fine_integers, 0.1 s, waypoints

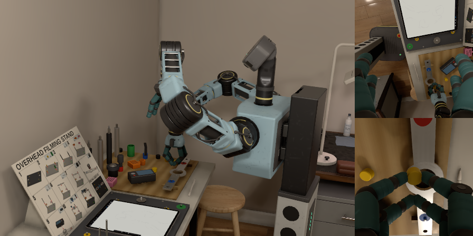R 451 -97 71, 0 -1 -100, -99 -15 0, 14, tips 19 -14 129, 19 16 131, -19 4 126, -19 -4 126. L 312 236 393, 0 0 -100, 100 0 0, 112, tips 19 66 131, 19 -66 131, -19 -66 131, -19 66 131. Base. Camera -345 1484 820, 43 -86 -29, -89 -46 4
45102,-9748,7080,23755,-20509,71,1355,1863,-1392,12878,1857,1584,13078,-1857,441,12590,-1857,-442,12589,31191,23554,39290,22213,22209,-64,11170,1857,6610,13104,1857,-6607,13105,-1857,-6607,13104,-1857,6614,13101,0,0,0

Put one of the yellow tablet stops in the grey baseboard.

44820,-9483,7103,23739,-20518,-22,16,1859,2007,10559,1857,-3452,8128,-1857,-3346,8792,-1857,3345,8791,31204,23489,39297,22308,22115,-41,11170,1857,6611,13104,1857,-6607,13105,-1857,-6607,13104,-1857,6614,13101,0,-1,0
